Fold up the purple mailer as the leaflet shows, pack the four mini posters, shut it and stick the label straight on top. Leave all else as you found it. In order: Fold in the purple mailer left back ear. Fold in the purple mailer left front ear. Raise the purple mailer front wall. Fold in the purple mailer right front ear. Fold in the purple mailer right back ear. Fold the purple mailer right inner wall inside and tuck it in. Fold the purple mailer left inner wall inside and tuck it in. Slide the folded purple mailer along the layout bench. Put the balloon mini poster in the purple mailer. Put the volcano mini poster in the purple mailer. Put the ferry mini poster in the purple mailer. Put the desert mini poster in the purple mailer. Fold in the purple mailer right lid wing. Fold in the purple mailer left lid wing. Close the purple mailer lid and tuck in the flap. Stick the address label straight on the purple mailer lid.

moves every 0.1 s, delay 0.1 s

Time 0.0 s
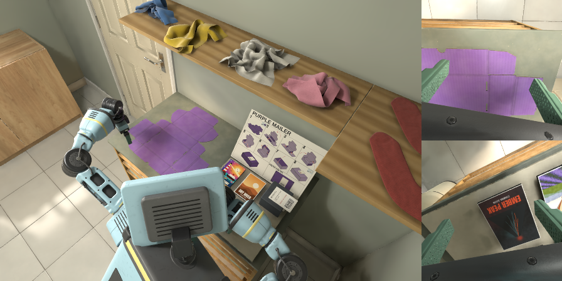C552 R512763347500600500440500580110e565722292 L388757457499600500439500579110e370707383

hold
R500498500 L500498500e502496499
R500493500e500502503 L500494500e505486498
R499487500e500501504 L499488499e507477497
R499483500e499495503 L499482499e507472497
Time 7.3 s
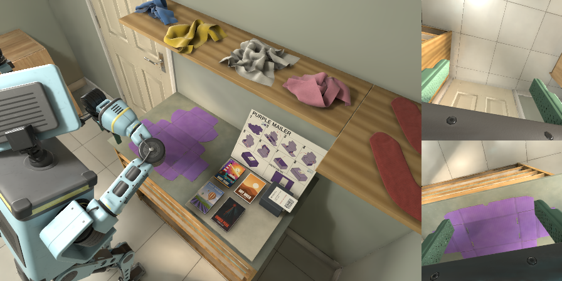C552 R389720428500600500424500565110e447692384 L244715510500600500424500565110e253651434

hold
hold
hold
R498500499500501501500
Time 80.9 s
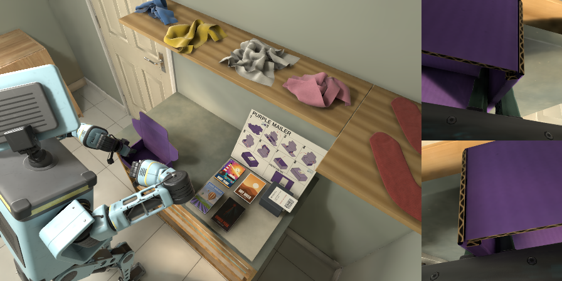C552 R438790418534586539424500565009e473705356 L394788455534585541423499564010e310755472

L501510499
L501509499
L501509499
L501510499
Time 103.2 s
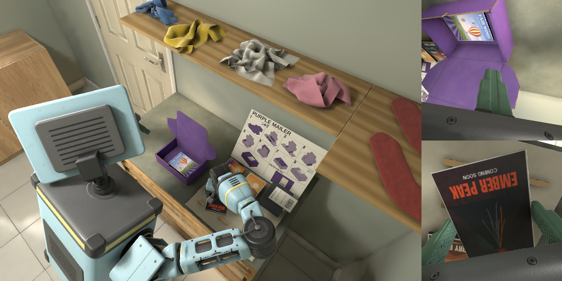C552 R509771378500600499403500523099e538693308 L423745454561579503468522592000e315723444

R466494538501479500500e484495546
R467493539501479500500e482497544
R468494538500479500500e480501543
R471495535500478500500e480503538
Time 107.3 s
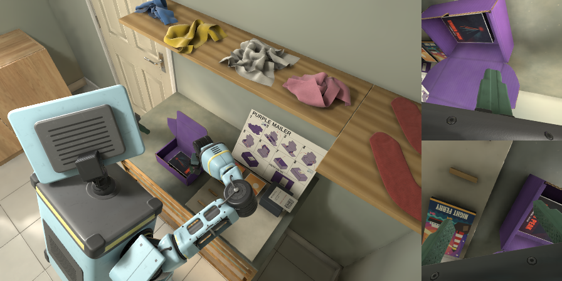C552 R496762404500600501401500513107e526690338 L423744454562579503468522592000e315723444

R542499478499522500500
R539497499500521500500
R537499519500521500500
R533500529500520499500
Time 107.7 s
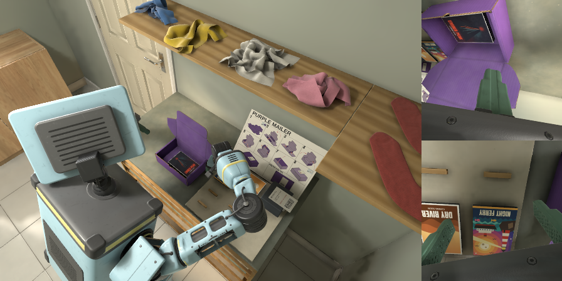C552 R514762400499600500411499545107e532690326 L423744453561579503468521592000e315723444

R528500528500517499500e490503522
R519500521500511500500
R511500513500507500500
R505501506
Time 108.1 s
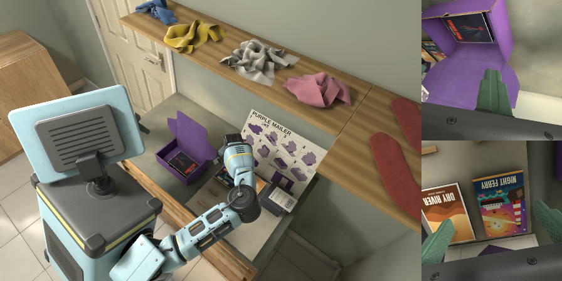C552 R525762410499600500423500564107e528692334 L422745454561579503468521592000e315723444

R502500503
hold
hold
R504505506
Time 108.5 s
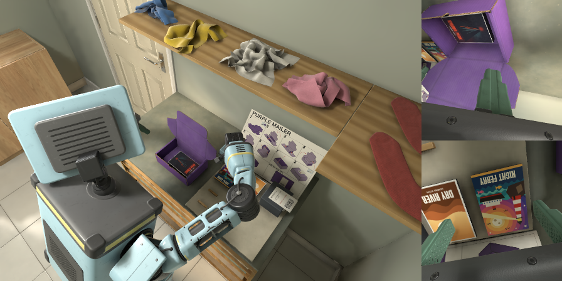C552 R526762411500600500424500565107e528693336 L423745454562579503468522592000e315723444

R508511512
R511520519
R511527523
R504534519
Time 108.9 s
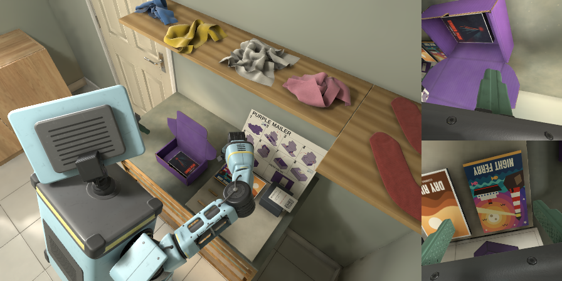C552 R530768418499600500424500565107e525698341 L422745454561579503468521592000e315723444

R497537512
R497533506501501499500e494516509
R499526502
R500520500
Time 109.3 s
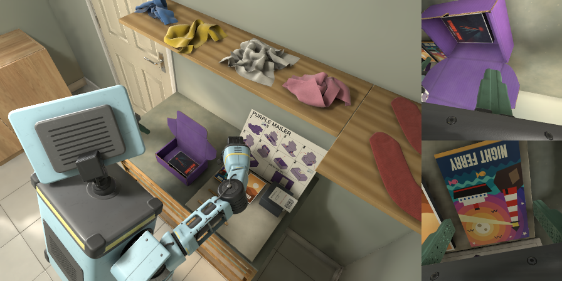C552 R530783422500600500425500566107e521707348 L423745454561579503468521592000e315723444

R500515500
R500508501
hold
hold
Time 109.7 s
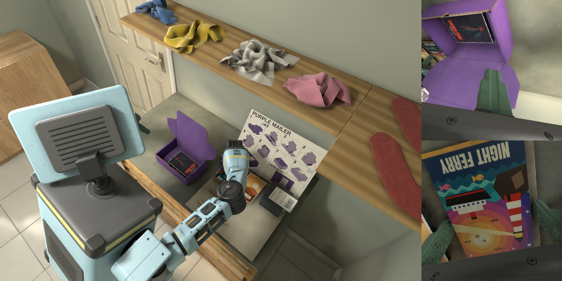C552 R529788422500600500425500566107e520711349 L423745454562579503468522592000e315723444

R500500499500500500485
hold
R500500500
hold
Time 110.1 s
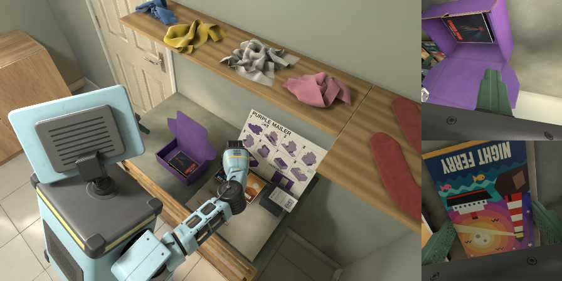C552 R529788422500600500425500566099e520711349 L423745454562579503468522592000e315723444

R500500500500499500492
hold
hold
R500490500500497500500
R501480498500492500500
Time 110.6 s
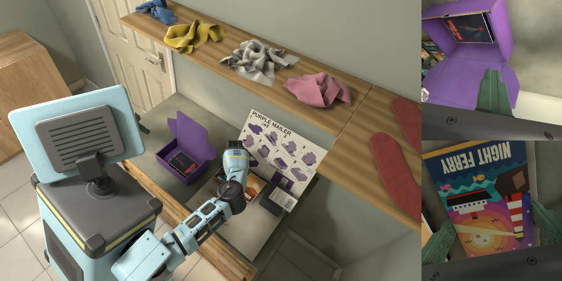C552 R529788422500600500424500565099e520711349 L423745454561579503468522592000e315723444

R504471489500486500500
R502469478499483500500e516476477
R489475470500481501500e519474470
R474486465499480501500
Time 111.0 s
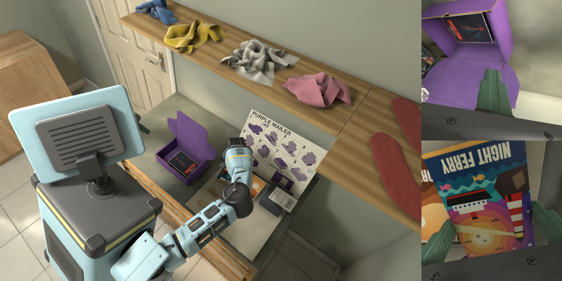C552 R530775416501600500411500546099e525704343 L423745454562579503468522592000e315723444

R466491464499479500500
R463490469500479500500
R458491483499479501500e501490494
R452491498499479501500e492491512
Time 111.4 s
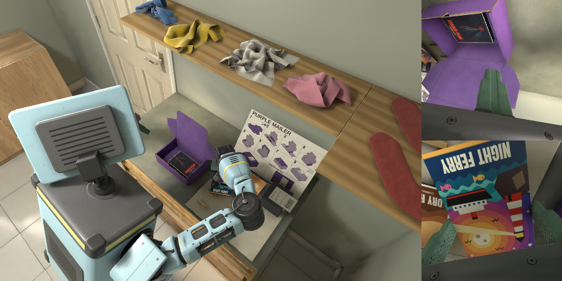C552 R515771402501600501401501516099e532696330 L423745453562579503468522592000e315723444

R449492508499479500500e487492521
R451493511499480500500e485495524
R456494514500479501500e483497526
R463495518500478501500
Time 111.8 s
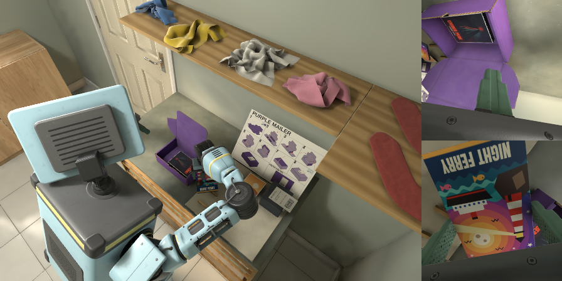C552 R493768405500600500401500484099e527693337 L422745454562579503468522592000e315723444

R471498521500478500500
R476499523500478500500
R479500523500477500500
R479500525501477501500
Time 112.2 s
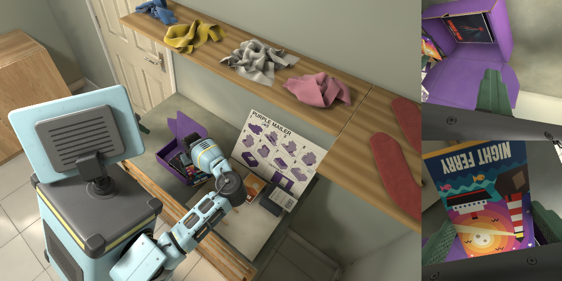C552 R480767414500600499413500451099e519694348 L423745454561579503468521592000e315723444

R480500525500478500500e478505522
R479501526500480500500e475505523
R474502532501487500500e468508527
R472505535e463512528
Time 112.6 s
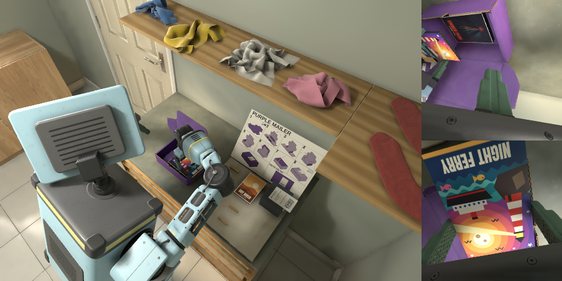C552 R471767426500600499433499426099e509697359 L423745454561579503468521592000e315723444

R478515528e468514522
R487525519
R496531511
R501531505
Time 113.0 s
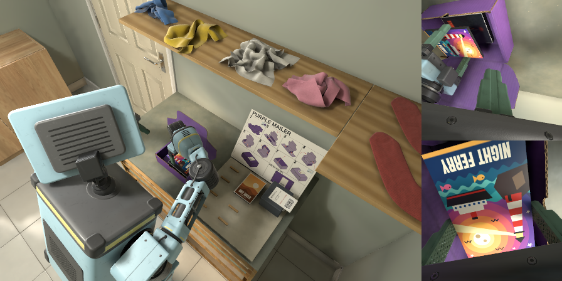C552 R462775437500600500434500425099e495704368 L422745454561579503468522592000e315723444

R502526501
R501519500
R500515500
R500513500500500500510
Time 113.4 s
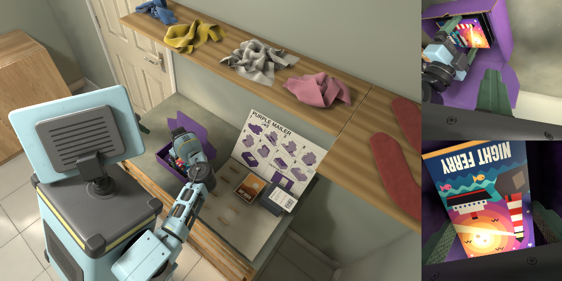C552 R463786438500600500434500425099e493711370 L423745454561579503468521592000e315723444

R500508500500500500505
hold
hold
hold
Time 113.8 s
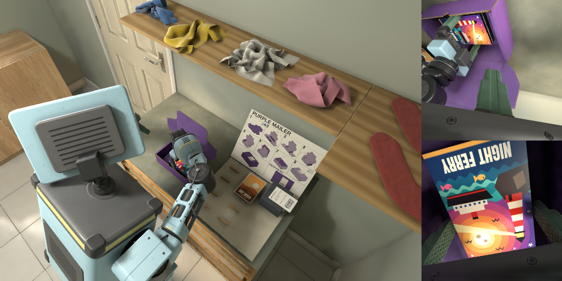C552 R463789438500600500434500425104e493714370 L423745454562579503468522592000e315723444

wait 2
R500490500500504500500e500490500
R500478500500508500500
R499466499500512500500
R499459495499516500500
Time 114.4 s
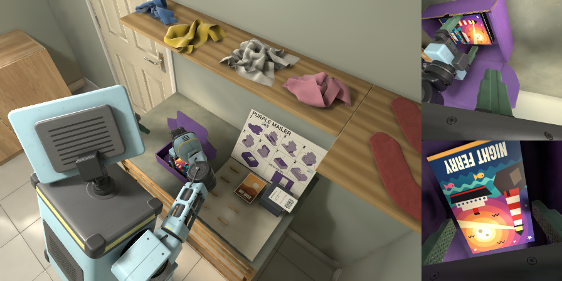C552 R463784438500600500429500429104e493710369 L423744454562579503468521592000e315723444

R506459488500520500500
R515467479500521500500e524472484
R525480470500520500500e532476477
R532490464499520500500e537482470
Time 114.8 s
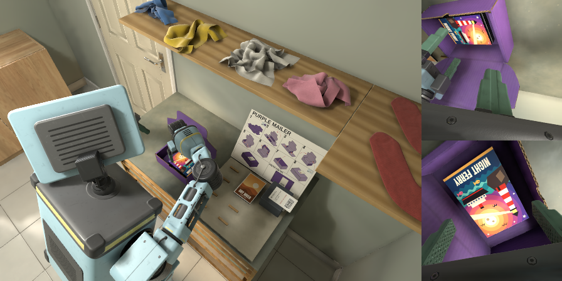C552 R466767433500600500412500452104e500699365 L422745454562579503468522592000e315723444

R535495462499520500500e538488466
R536496462500519500503e535489465
R538498464499519500500e532491463
R541497468499519501500e529493462
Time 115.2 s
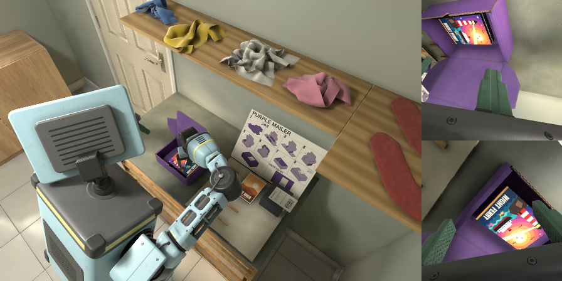C552 R480764417501600501402501480107e516692351 L423745454562579503468522592000e315723444

R542498470500519500500e525495464
R542499469499519500500e524497461
R543497470499519500500e520496462
R544497474500519500500
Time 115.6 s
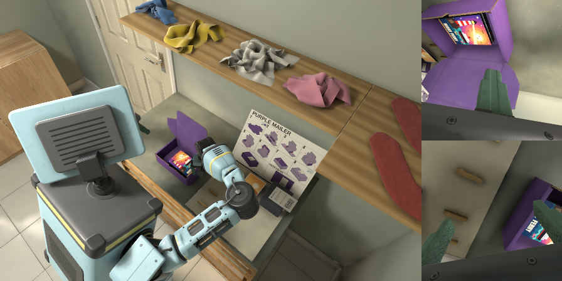C552 R499763403500600500400500510107e528690334 L423745454561579503468522592000e315723444

R546498484500519500500
R550500494499520500500
R551500501499520500500
R550500503500519499503e502503497
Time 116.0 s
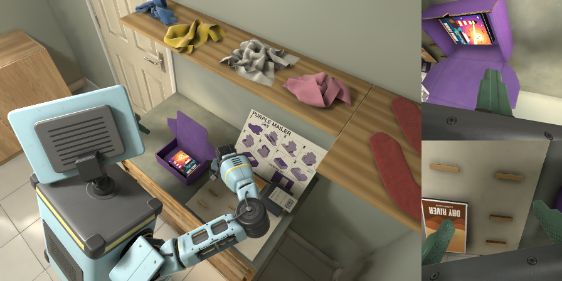C552 R519762395500600500408500539107e534691321 L422745453562579503468522592000e315723444

R545500503500516499500e500501500
R537499502500513499500
R526499502500510500500
R515501501500506500500
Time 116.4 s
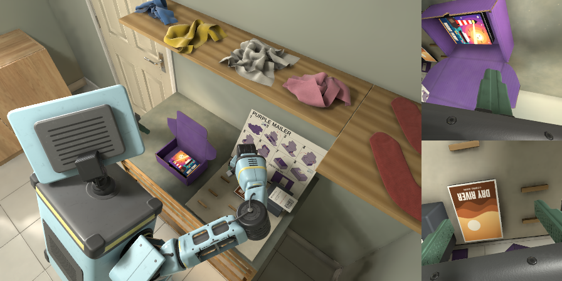C552 R539761396500600500421500561110e534692321 L423744454562579503468521592000e315722444

R507500501
hold
hold
hold
